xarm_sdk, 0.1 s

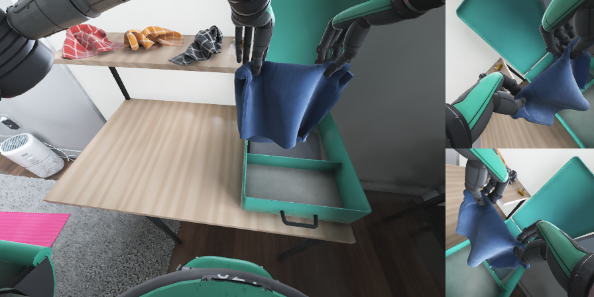R 500 -168 395, 4 2 -100, 91 40 4, 4, tips 17 41 123, 21 61 126, 4 59 125, -13 55 122, -28 55 109. L 500 -17 391, 4 -2 -100, -98 19 -4, 2, tips 17 -43 122, 21 -61 126, 5 -59 125, -13 -55 122, -27 -55 109. Base. Head 7 46. Camera 115 10 574, 62 9 -78, 12 -99 -1
right.set_servo_cartesian([499.7, -167.6, 395.5, 177.6, -0.1, 113.8])
right.set_gripper_position(36)
right.move_thumb(17.1, 41.0, 122.9)
right.move_index(21.4, 60.8, 125.8)
right.move_middle(4.5, 59.3, 125.3)
right.move_ring(-12.8, 54.6, 121.7)
right.move_little(-28.0, 55.0, 109.4)
left.set_servo_cartesian([499.6, -16.6, 390.8, -177.6, -0.4, -100.8])
left.set_gripper_position(22)
left.move_thumb(17.3, -42.9, 122.4)
left.move_index(20.8, -61.5, 125.7)
left.move_middle(4.6, -59.2, 125.2)
left.move_ring(-12.7, -54.6, 121.7)
left.move_little(-27.2, -55.3, 109.1)
base.move(0.0, 0.0, 0.0)
head.move(7.1, 46.3)

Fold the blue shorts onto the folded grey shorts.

right.set_servo_cartesian([503.9, -207.4, 396.1, 177.2, -0.4, 113.6])
right.set_gripper_position(0)
right.move_thumb(19.1, 65.9, 110.9)
right.move_index(20.4, 43.4, 119.4)
right.move_middle(4.7, 51.1, 121.8)
right.move_ring(-12.6, 53.2, 121.2)
left.set_servo_cartesian([504.0, -55.5, 392.4, -176.7, -0.1, -100.8])
left.set_gripper_position(0)
left.move_thumb(18.6, -65.1, 111.7)
left.move_index(20.0, -43.3, 118.7)
left.move_middle(4.8, -50.4, 121.2)
left.move_ring(-12.3, -54.2, 121.8)
head.move(7.0, 46.3)
